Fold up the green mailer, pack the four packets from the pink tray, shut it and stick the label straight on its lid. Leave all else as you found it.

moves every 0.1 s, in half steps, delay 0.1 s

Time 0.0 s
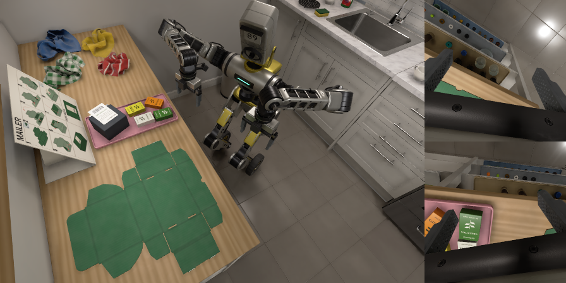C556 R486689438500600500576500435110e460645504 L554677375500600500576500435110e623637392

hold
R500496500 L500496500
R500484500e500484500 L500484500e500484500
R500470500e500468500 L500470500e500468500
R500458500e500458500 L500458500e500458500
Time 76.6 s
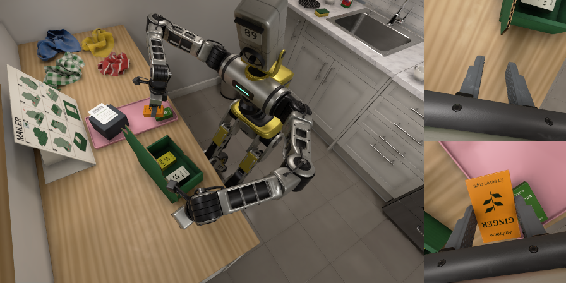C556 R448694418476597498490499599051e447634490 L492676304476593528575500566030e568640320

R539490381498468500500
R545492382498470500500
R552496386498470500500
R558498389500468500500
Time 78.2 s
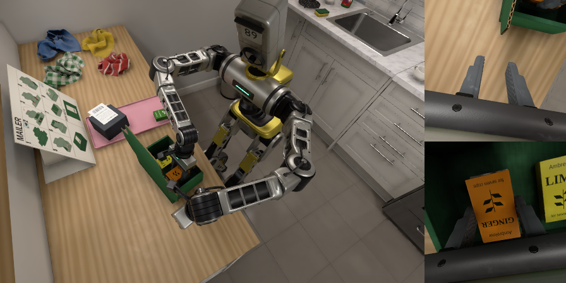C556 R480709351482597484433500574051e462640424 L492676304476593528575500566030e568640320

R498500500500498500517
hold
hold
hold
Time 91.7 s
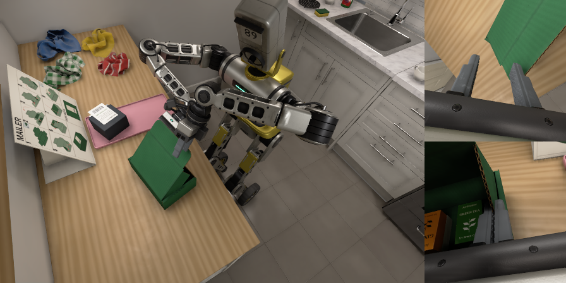C556 R453693377431539439434502576002e445643458 L482655345464588468548546574043e570606337

L436510561493526488500
L463520537495516492500
L492532521500506496500
L513546519502502498500
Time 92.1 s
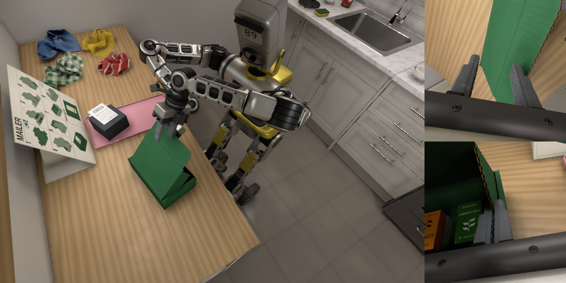C556 R453693377431539439434502575002e445643458 L469658358468590470566544561043e553608346

L517554517504500498500
L511560507
L498562496504500498500e489518493
L487556485504500496500
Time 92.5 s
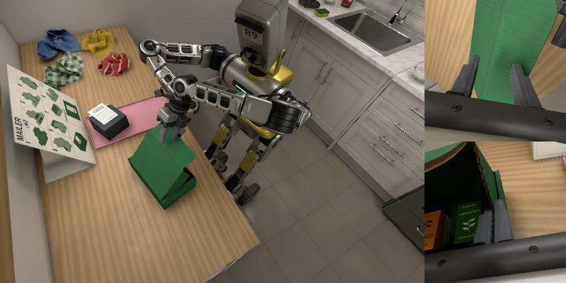C556 R453694377431539439435502576002e445644458 L472668362469591472568541561043e552610344

L480546479
L476538478502498498500
L476530478502498498500
L474524476502500498500
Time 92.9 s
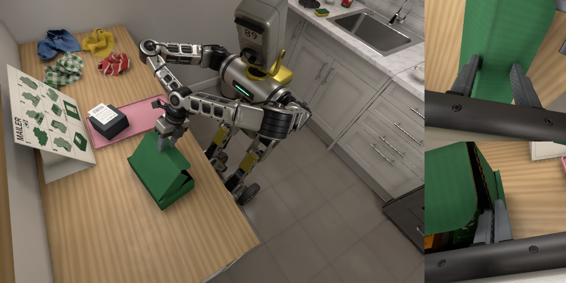C556 R452694377430539441436501577002e445643457 L469677359472593475569537562044e548615343

L476518476502500500500
L480508479
L489504487500498500500
L498502494
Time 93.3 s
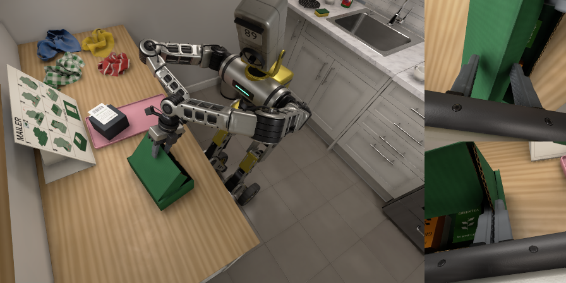C556 R452694377430539441436501577002e445643457 L464680356474594477570535562044e545619343

L506506504502498498500
L513510509504500496500
L513510507504500496500
hold
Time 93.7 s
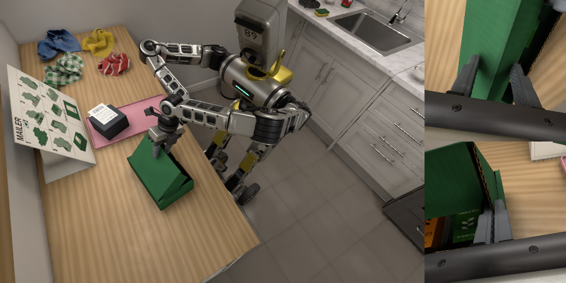C556 R452694377430539441436501577002e445643457 L465681357476595478571532563044e545619343

hold
R500500500498498498513
R498504504498502500500
R497508510500504500500
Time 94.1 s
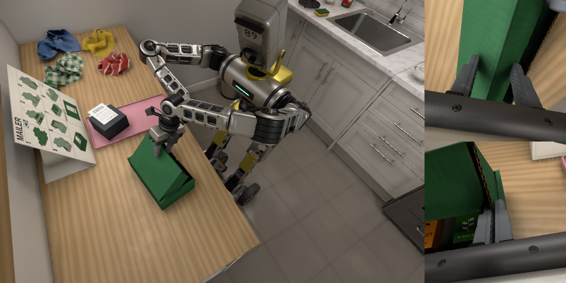C556 R453694377430539440435501576014e445644457 L466681357477595479571532563044e545619342

R509508517507502491500
R522504526513500483500
R526492532518500477500
R521482537520500474500e501462540
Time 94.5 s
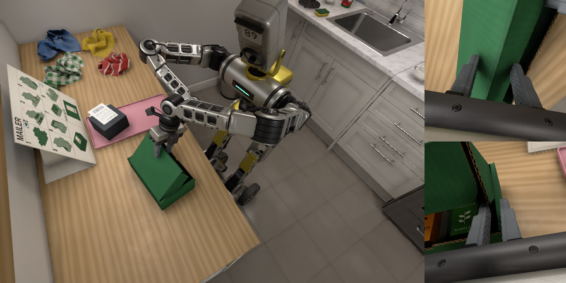C556 R455695381432546443436502577015e444643459 L466681357477595479571532563044e545619342

R495476538520500476500
R463476543520498478500
R436478557514500473500 L498506498500502500500
R419480570501504466500 L496510496500504500500
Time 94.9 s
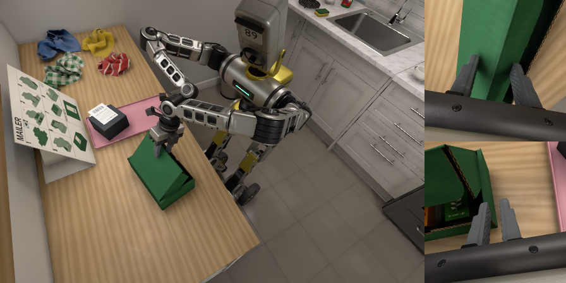C556 R454690390442565451436501577015e444637473 L466681357477595479571532563044e545619342

R413494573473512466500 L500516498498504502500
R411508571448522470500 L504520502496500504500
R409516573436526471500 L508524505494498506500
R407514575432528471500 L511526507494500506500
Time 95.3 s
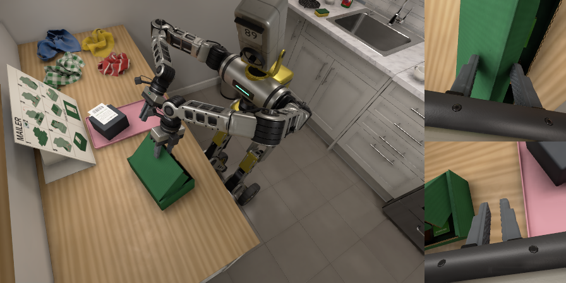C556 R436688405454568443446530579015e451648507 L466683357474594478572534561044e546619342

R406512577429530469500 L510528505496500506500
R406510577429528469500 L510526505496500506500
R404510579430528471500e556528546 L508526505e502500498
R406510579430528471500 L508522503e498500502
